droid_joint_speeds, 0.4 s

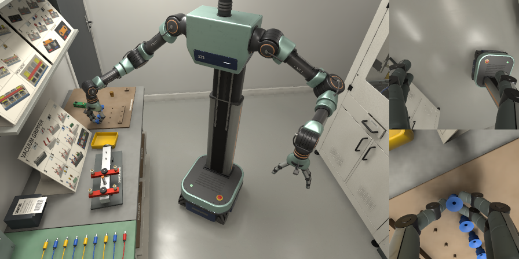R joints 8 47 56 -134 73 -125, 396 -639 35, 1 -7 -100, 19 -98 7, 15, tips 0 -18 146, 12 15 147, -12 13 147. L joints -13 64 100 -118 81 -81, 378 502 138, 0 0 -100, 0 -100 0, 126, tips 0 75 145, 12 -74 147, -12 -74 147. Torso joints 880. Base. Camera 1204 443 1046, -67 -34 -66, -46 89 1

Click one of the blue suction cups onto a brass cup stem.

[-0.17, 0.26, 0.41, 0.22, 0.22, 0.53, 1.00, 0.000, 0.014, -0.005, 0.000, -0.009, -0.004, 0.000, -0.010, -0.002, 0.00, 0.00, 0.00, 0.00, -0.01, 0.00, 0.00, 0.000, 0.000, 0.000, 0.000, 0.000, 0.000, 0.000, 0.000, 0.000, 0.000, 0.000, 0.000, 0.000]
